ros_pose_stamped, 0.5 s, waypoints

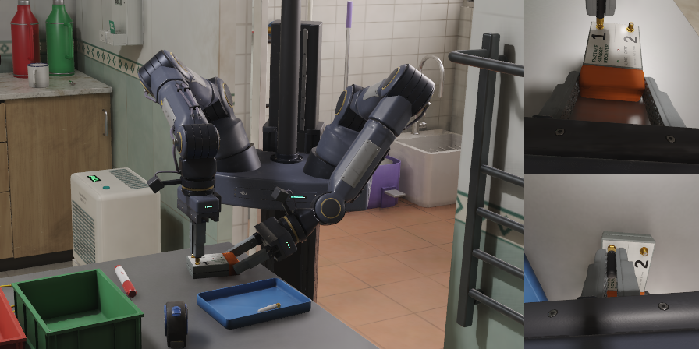R 647 -85 880, 0 0 -100, -81 -58 0, 8. L 592 -18 840, 40 -80 -44, -89 -45 0, 64. Camera 2257 308 1504, -95 -16 -27, -17 99 2
right_pose: {position: {x: 0.6469, y: -0.0854, z: 0.8801}, orientation: {x: 0.889, y: -0.457, z: 0.001, w: 0.000}}
right_gripper: {position: 0.0084}
left_pose: {position: {x: 0.5923, y: -0.0183, z: 0.8400}, orientation: {x: 0.723, y: -0.445, z: 0.450, w: 0.278}}
left_gripper: {position: 0.0642}

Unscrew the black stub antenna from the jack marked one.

right_pose: {position: {x: 0.6473, y: -0.0856, z: 0.8795}, orientation: {x: 0.995, y: -0.100, z: -0.001, w: 0.000}}
right_gripper: {position: 0.0184}
left_pose: {position: {x: 0.5925, y: -0.0185, z: 0.8397}, orientation: {x: 0.723, y: -0.445, z: 0.450, w: 0.278}}
left_gripper: {position: 0.0545}
